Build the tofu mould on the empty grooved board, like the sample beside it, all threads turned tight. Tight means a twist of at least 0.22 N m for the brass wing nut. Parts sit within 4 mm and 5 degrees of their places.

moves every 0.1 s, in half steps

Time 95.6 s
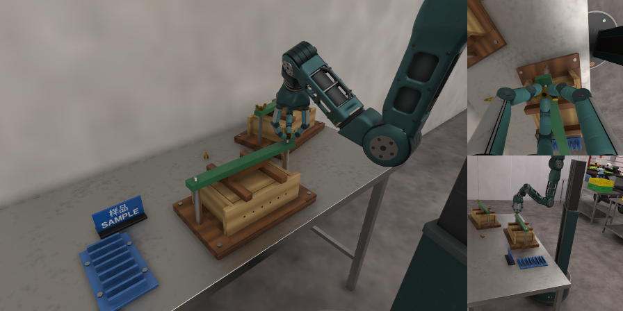C530 R539592444498600505488504401012t500485652i511506651m486508651e580566384

R500512500m514489491
R500508500t499512494m514489491
R500504500t499512494i489494494m514489491
Rt499512494m514489491
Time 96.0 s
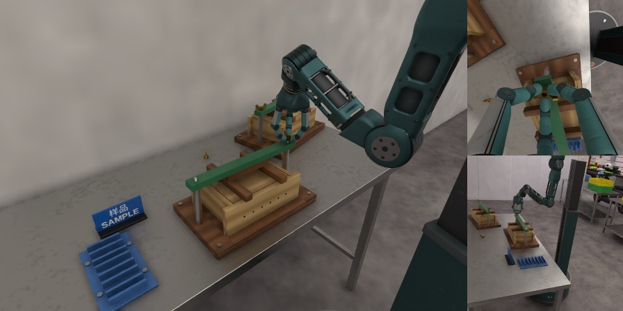C530 R539593444498600505488504401012t500485652i511506651m486508651e581566383

Rt499512494m514489491
Rt499512494m514489491
Rt499512494m514488491
Rt499509496i492496496m510491494
R498500502498500500500t500503499i497498499m504497498
R498496502t500499500i501500500m499500500
R502494504496500498500t500499500i501501500
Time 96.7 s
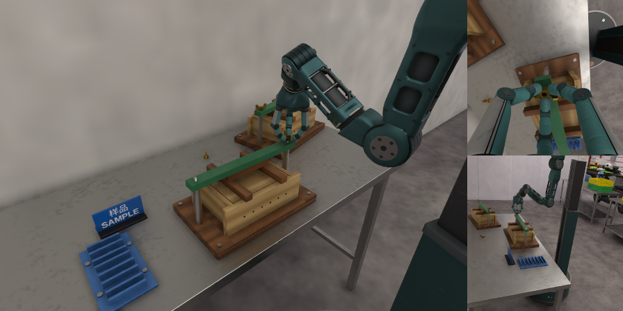C530 R539593444498600503488503401015t500484652i512507651m485509652e580566384

R506492506496500498500t500498500i501501500m499501500
R512492508496500498500t500498499i502501499m499501499
R516492509496500498500t500494500i506503500m496502499
R517494515t500488500i512507501m492505499
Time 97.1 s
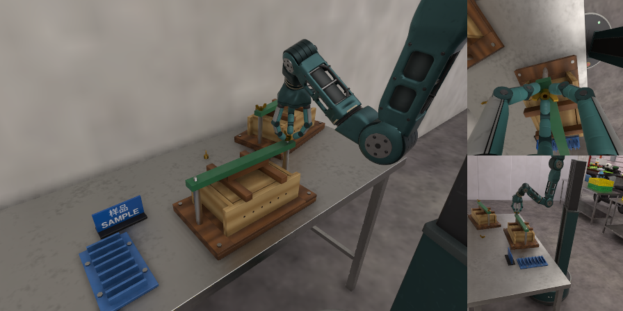C530 R541591445500600500488500401026t500480652i516509651m477513653e579566385

R517494523t500484501i516509502m487507498
R519498529t500481501i518510501m483510498
R519500533t500481501i518510501m479512498
R527502531t500482500i517510500m485509500
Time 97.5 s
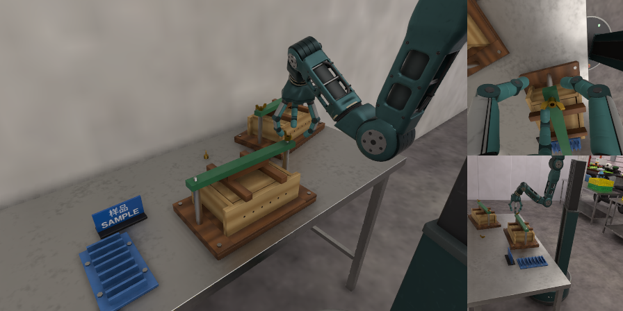C530 R545591451500600500488500401072t500457653i536521653m458524651e578566388

R535500527m493504501
R542500512500500500500m500500502
R544498498m503498501
R537500479m506497501
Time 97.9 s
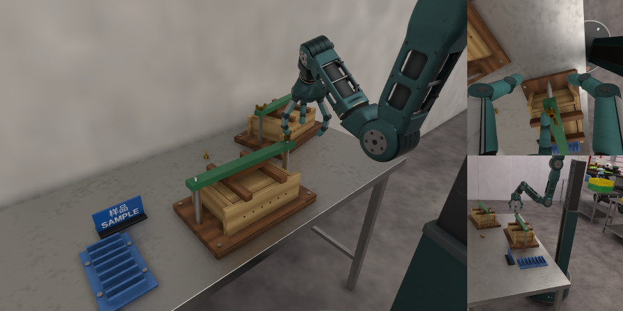C530 R553591453500600500488500401090t500449652i544526652m451528653e580566387

R527502465
R510502456m507496500
R494502454
R474502461
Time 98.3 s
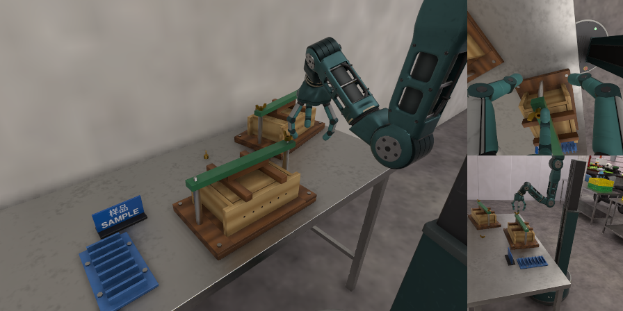C530 R554591446500600500487500401083t500449652i545526652m460523652e584566381

R459502476
R452502502m496502500
R455502522m495503500
R472504539m494504500
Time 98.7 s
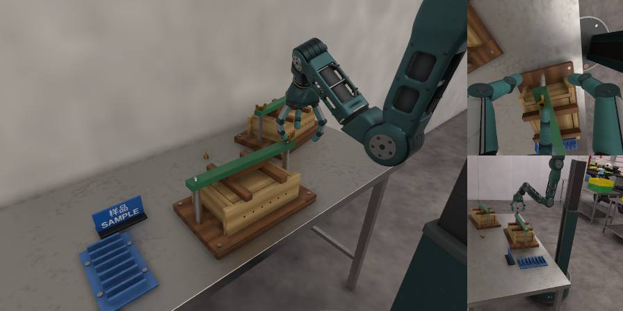C530 R546591446500600500488500401083t500449652i545526652m459523652e581566384

R494504548m493504500
R518502543
R537500530m498501500
R546500510
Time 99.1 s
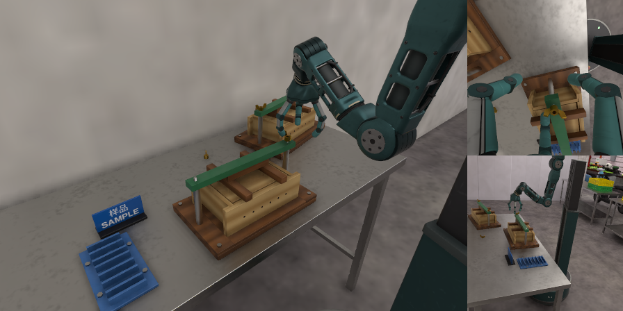C530 R550591454500600500488500401091t500448652i545526652m450529652e579566388

R544500490m503498500
R533502469m506497500
R520502453m507496500
R498502446m505497500
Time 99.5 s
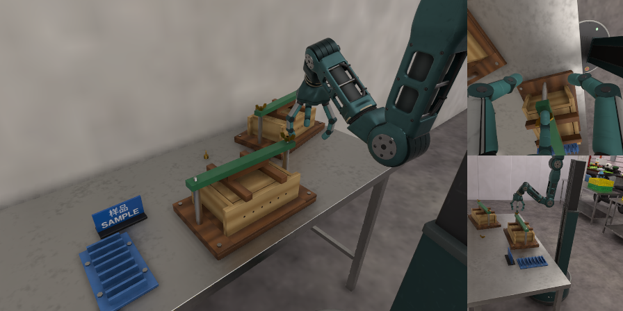C530 R555591449500600501487501401087t500449652i545526652m455526652e583566383

R478502453m504498500
R461504470
R452504494m498501500
R455502522m496502501
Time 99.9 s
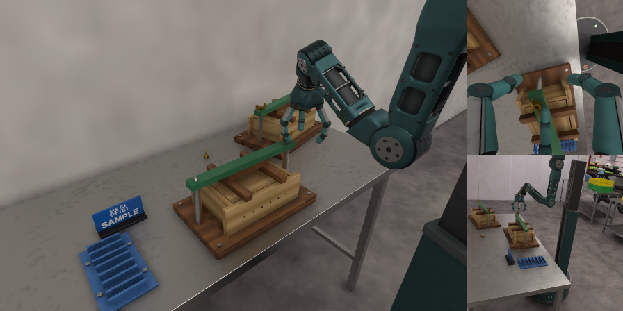C530 R548592444500600500488500401083t500448652i545526652m460523652e583566382

R468502539m495503501
R492500546m494503501
R516500545m495503500
R535500531
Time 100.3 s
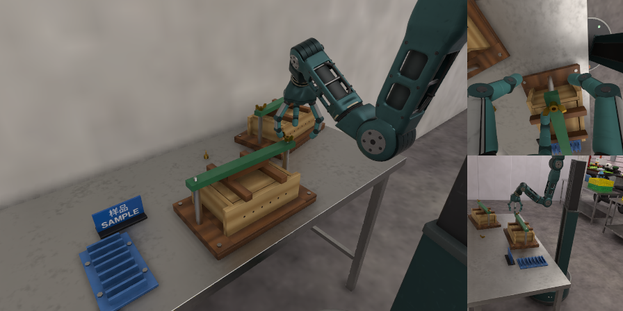C530 R547592453500600500488500401089t500448652i545526652m452528653e579566388

R546500512m501500500
R544500490m503498500
R537500471m506497500
R520502455m507496499
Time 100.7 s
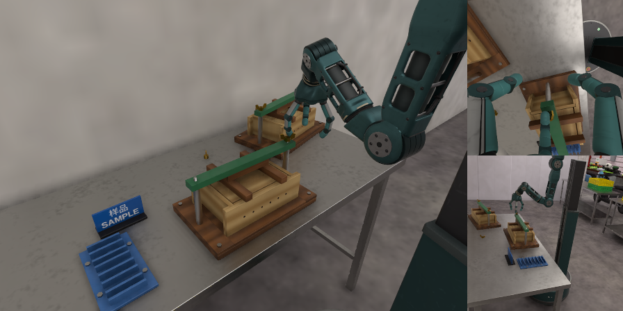C530 R555592451500600500487500401088t500448652i545526652m453527653e582566385

R502502444
R480500453m503498500
R463502467
R452504494
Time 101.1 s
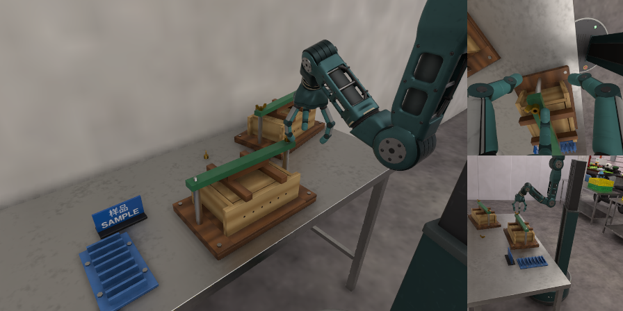C530 R551592443500600500487500401083t500449652i545526652m460523652e584566381

R453504518m496503501
R469502537m495503501
R488500546m495503500
R510498542m496503500
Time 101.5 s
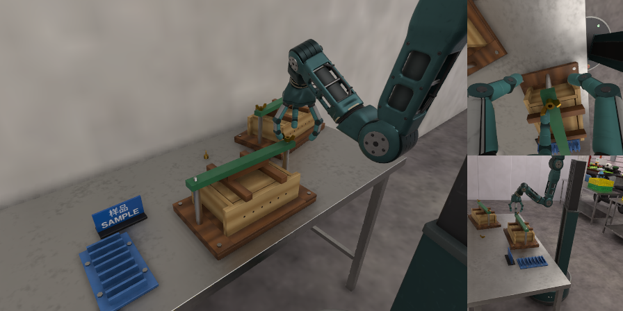C530 R545592451500600500488500401088t500448652i545526652m454526653e579566386

R525500533
R529500517
R524500509m503499500
R514500503m504498500
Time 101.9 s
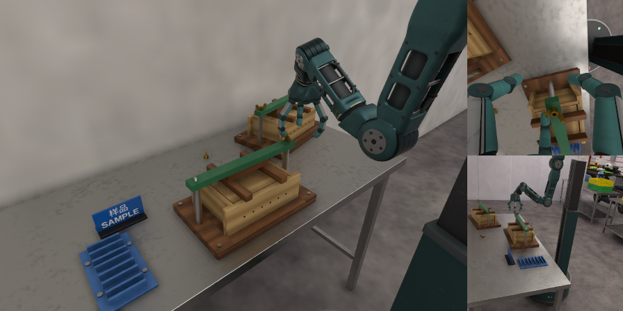C530 R550592454500600500488500401090t500448652i545526652m450529653e580566388

Rm506497500
Rm507496499
hold
Rm508496499
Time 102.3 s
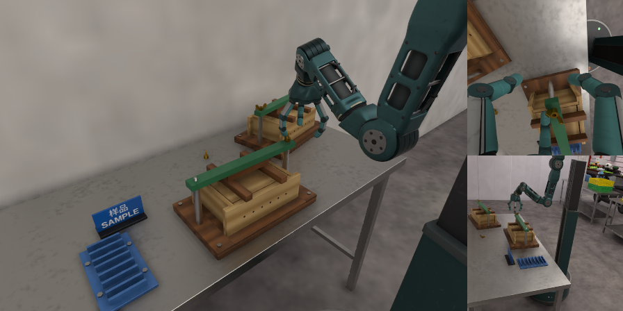C530 R550592454500600500488500401089t500448652i545526652m453527652e580566388

Rm507496500
Rm507496500
hold
hold
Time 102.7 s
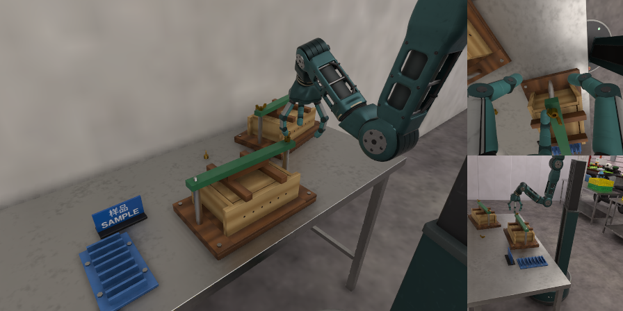C530 R550592454500600500488500401086t500448652i545526652m456526652e580566388

Rm505497500
hold
R506500498
R516500495m503498500
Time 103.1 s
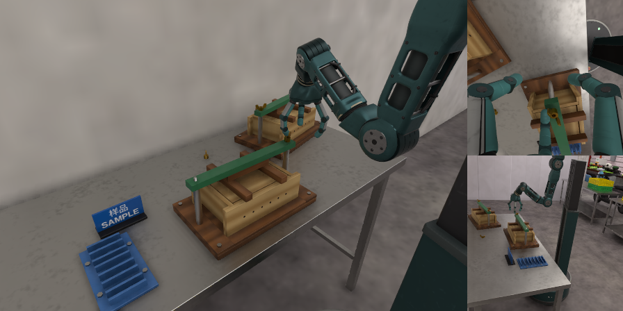C530 R551592454500600500488500401085t500448652i545526652m457525652e580566387

R525500487
R527500477
R519500465m502499500
R504500456
